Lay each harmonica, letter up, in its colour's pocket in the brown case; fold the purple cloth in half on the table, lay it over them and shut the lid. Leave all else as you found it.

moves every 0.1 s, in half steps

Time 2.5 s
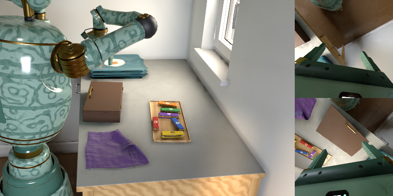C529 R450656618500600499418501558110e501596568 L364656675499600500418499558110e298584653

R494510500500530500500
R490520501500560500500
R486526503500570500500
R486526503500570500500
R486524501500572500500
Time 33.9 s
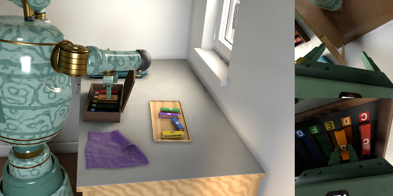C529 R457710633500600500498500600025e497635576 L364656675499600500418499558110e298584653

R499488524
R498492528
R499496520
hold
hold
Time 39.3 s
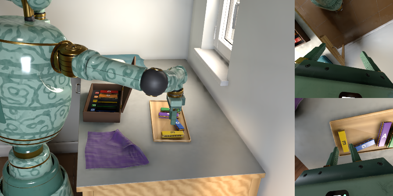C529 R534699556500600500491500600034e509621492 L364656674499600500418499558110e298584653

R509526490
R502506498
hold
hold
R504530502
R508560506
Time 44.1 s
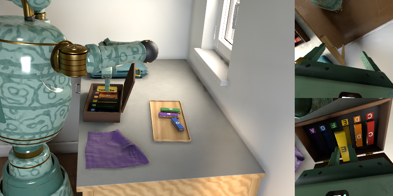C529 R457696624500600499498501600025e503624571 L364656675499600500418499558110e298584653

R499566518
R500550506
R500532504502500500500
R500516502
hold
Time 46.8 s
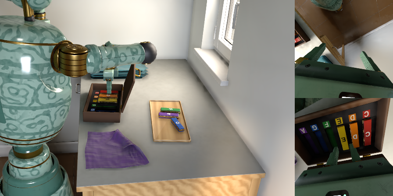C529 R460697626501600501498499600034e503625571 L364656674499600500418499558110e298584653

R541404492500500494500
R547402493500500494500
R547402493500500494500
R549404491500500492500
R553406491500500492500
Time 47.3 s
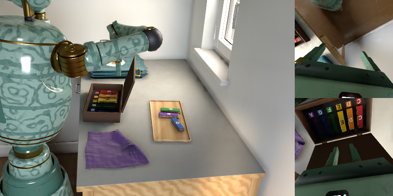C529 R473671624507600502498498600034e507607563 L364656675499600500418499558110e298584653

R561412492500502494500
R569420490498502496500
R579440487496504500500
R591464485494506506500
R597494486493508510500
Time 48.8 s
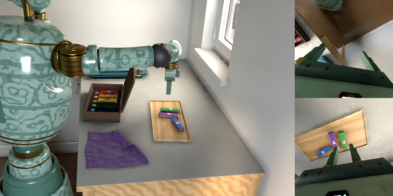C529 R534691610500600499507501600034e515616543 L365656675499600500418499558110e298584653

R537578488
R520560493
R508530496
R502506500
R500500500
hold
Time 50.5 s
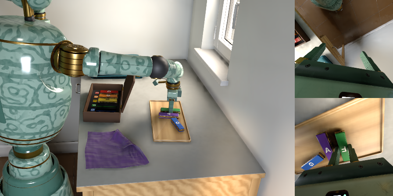C529 R537714609500600500507500600026e514630547 L365656675499600500418499558110e298584653

hold
hold
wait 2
R494456502
R486414505
R475396509
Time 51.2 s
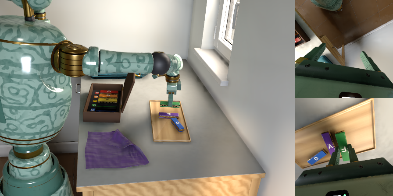C529 R535703610501600500507500600025e515625545 L365656674499600500418499558110e298584653

R467398508
R461400512500498498500
R459402512
R459400512
R457402512498500500500
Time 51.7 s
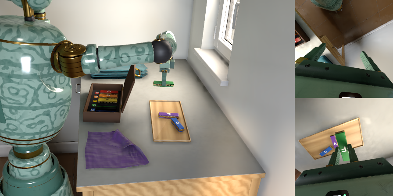C529 R525677613502600500506500600025e515611541 L364656674499600500418499558110e298584653

R453406513
R447410513498500498500
R439416510500500498500
R429422508
R418434505500498502500
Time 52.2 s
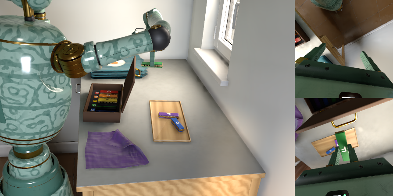C529 R509654616504600500506500600025e513599543 L365656674499600500418499558110e298584653

R408448503498496506500
R400468500497494510500
R396484496497494510500
R394504494497496510500
R396518494499496510500
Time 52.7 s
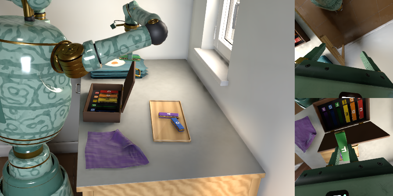C529 R482649616497600498501502600025e510596549 L364656674499600500418499558110e298584653

R400536494499496510500
R408554493500496508500
R426572496500496502500
R442586497502498498500
R460596498502500496500
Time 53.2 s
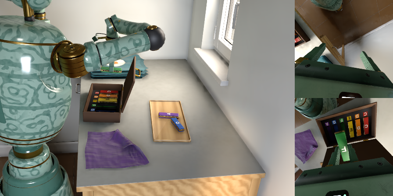C529 R462667615495600498498502600025e509605558 L364656675499600500418499558110e298584653

R474598498502500496500
R480602499502500494500
R484602497504500494500
R486596497
R490588497502500498500
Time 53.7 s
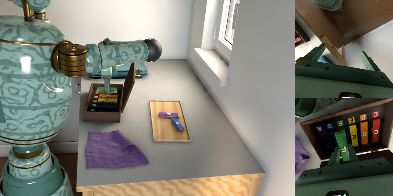C529 R457694615499600500499500600025e507619565 L364656675499600500418499558110e298584653

R494578500
R496562500
R498544498
R500528498
R500514498
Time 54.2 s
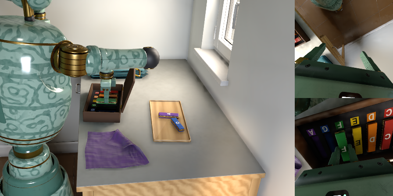C529 R457708615500600500499500600025e505628566 L364656675499600500418499558110e298584653

R500504500
hold
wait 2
R500502502
R502508504500500498500
R502514502
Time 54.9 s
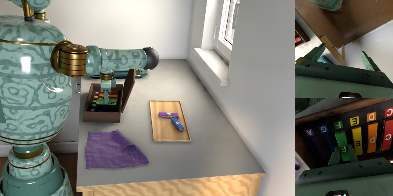C529 R457708615500600500498500600025e505629567 L364656674499600500418499558110e298584653

R500518500
R500520498
R500518498
R500512500
R500506500
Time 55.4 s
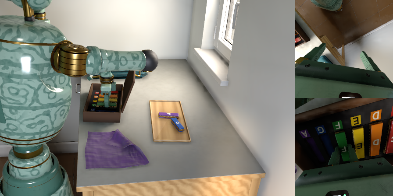C529 R457714615500600500499500600026e504632567 L365656675499600500418499558110e298584653

hold
hold
R500502500500500500510
R500502500500500500509
hold
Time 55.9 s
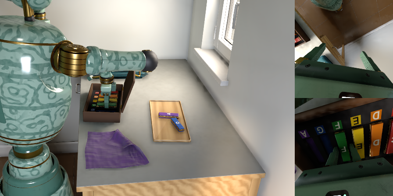C529 R457714616500600500499500600035e504632567 L364656675499600500418499558110e298584653

hold
R500480498
R500444498e510474493
R508412494500506500500
R521398485498514498500
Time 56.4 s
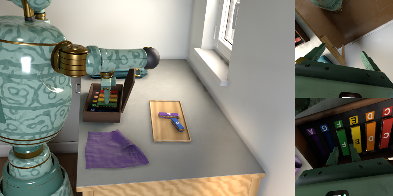C529 R458703615500600500500500600034e506627566 L364656675499600500418499558110e298585653

R535392476498522494500
R546388471498528492500
R550386467498530492500
R552384465498532492500
R558388463498534492500
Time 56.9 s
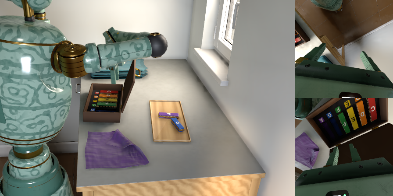C529 R468677608506600499521500598034e512608553 L364656675499600500418499558110e298585653

R566396462497538490500
R580412461498546494500
R595434459502554504500
R605466460505560512500
R610506462505562514500
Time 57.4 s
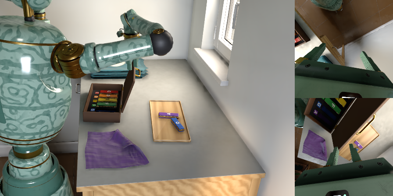C529 R491654597505600497564499577034e515601531 L364656674499600500418499558110e298585653

R610538464505558512500
R604558464504546508500
R600570464504536504500
R596578464502524500500
R592586463500518496500
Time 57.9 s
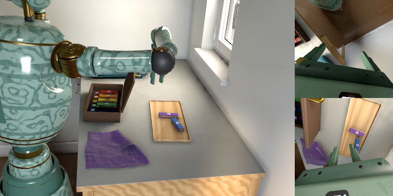C529 R519669587497600501588503547034e516612514 L364656674499600500418499558110e298585653

R586590463498514496500
R582590463498514496500
R580590465498516496500
R566588470500512496500
R545584479
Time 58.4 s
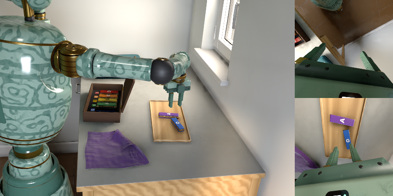C529 R538691579499600500593501535034e516620512 L365656674499600500418499558110e298585653

R527562488
R510530495
R502508498500500498500
hold
hold
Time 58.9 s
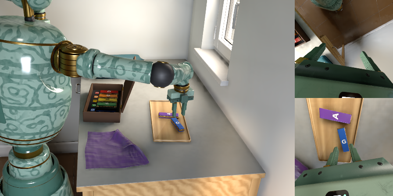C529 R543701576500600500594500535034e516623513 L364656674499600500418499558110e298585653

R500500500
hold
R500516500
R500544502
R500560504
R500556502
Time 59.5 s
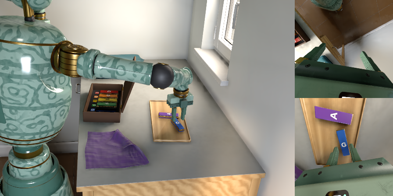C529 R543709577500600500594500535034e516626516 L365656674499600500418499558110e298585653

R500538500
Re501500510
R500502500
hold
hold
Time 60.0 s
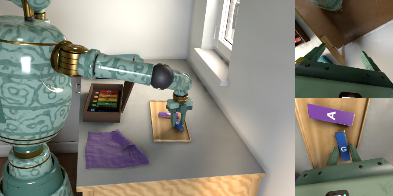C529 R543715577500600500594500535034e516627518 L364656674499600500418499558110e298584653

R500498498500500500465
hold
hold
hold
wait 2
R492456504
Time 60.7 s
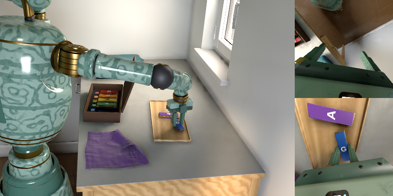C529 R543715577500600500594500535025e516627518 L365656674499600500418499558110e298584653

R482412507
R467390512504494496500
R455388517506490494500
R447386523506490494500
R442388525506490496500
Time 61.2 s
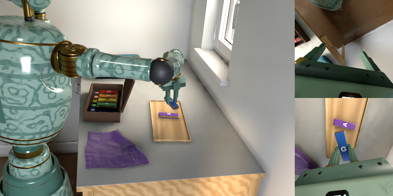C529 R533685582504600505591494540025e515618510 L365656674499600500418499558110e298584653

R436390524506490494500
R431396522504490494500
R419404521502486498500
R409410521500478504500
R399420518496470508500e502460532
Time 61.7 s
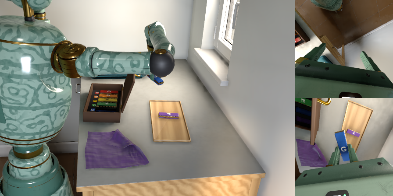C529 R512659588505600508584491553025e515611510 L365656674499600500418499558110e298584653

R389430516493464512500e501456544 Le500494498
R383444515491462514500
R377462515489460513500
R377492519489454513500
R381526521491450512500
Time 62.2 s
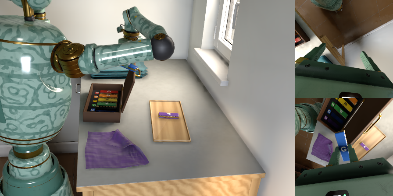C529 R481650593493600499559505581025e515602526 L364656674499600500418499558110e298584653

R401562522498448504500
R421588523502450498500
R441606523504454494500
R451616523504456494500
R457620522506454494500
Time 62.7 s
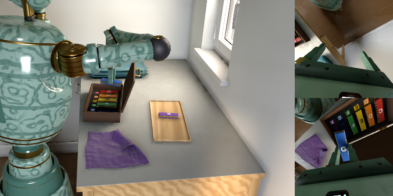C529 R463677600497600498519503598025e514611546 L364656674499600500418499558110e298584653

R463616520506454494500
R469606516504468496500
R475594513502484498500
R486580507
R494564502
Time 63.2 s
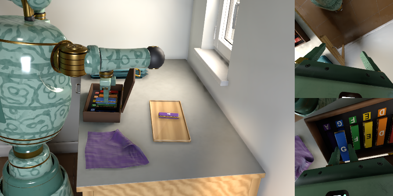C529 R457700604500600499499501600025e510625558 L364656675499600500418499558110e298584653

R496546500502498500500
R496530500
R498516500500500500500
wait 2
R500498498
hold
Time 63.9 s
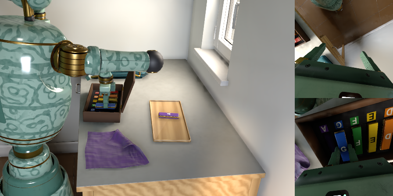C529 R457708604500600500499500600025e509629559 L364656675499600500418499558110e298584653

hold
R500502500
R500508500
R500514498
R500518498
